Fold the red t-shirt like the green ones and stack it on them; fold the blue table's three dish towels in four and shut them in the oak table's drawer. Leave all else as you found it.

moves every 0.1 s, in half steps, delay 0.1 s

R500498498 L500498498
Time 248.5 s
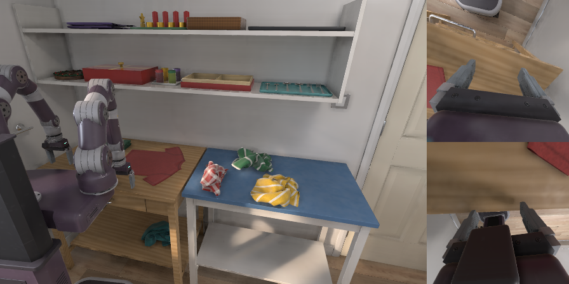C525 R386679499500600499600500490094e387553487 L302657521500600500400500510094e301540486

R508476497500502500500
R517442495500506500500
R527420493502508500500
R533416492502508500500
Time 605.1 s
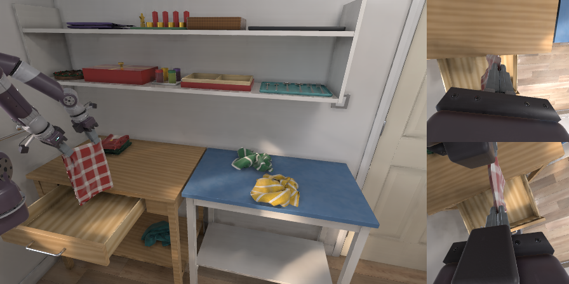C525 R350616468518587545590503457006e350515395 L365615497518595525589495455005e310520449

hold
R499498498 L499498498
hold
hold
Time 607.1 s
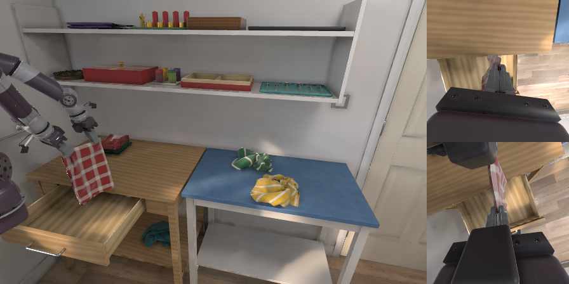C525 R350616468518587545590503457006e350515395 L365615496518595525589495455005e310520449

hold
hold
hold
hold
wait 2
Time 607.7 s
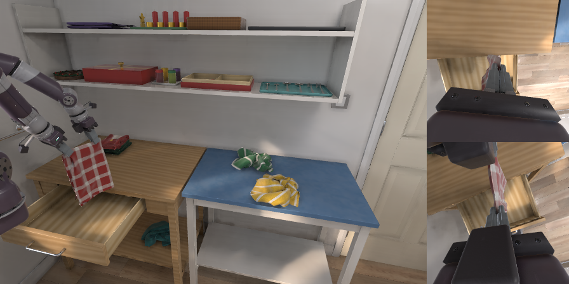C525 R350616468518587545590503457006e350515395 L365615496518595525589495455005e310520449

hold
hold
hold
hold
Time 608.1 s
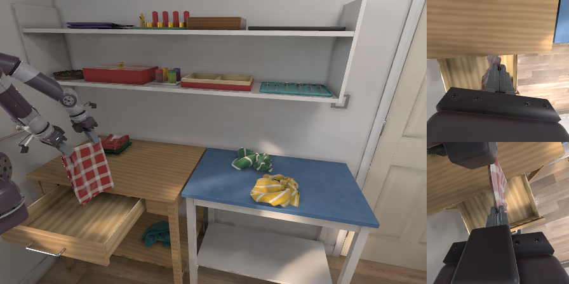C525 R350616468518587545590503457006e350515395 L365615496518595525589495455005e310520449

hold
hold
hold
hold
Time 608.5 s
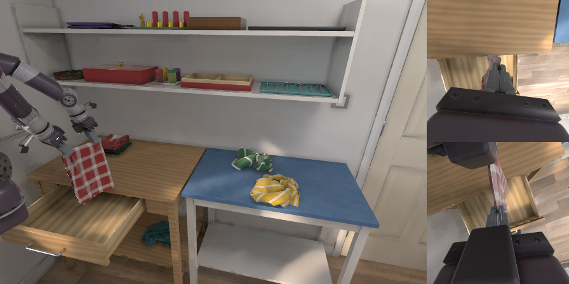C525 R350616468518587545590503457006e350515395 L365615496518595525589495455005e310520449

hold
hold
hold
hold
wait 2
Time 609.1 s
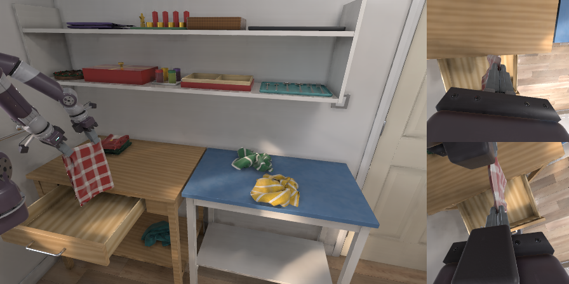C525 R350616468518587545590503457006e350515395 L365615496518595525589495455005e310520449

hold
hold
hold
hold
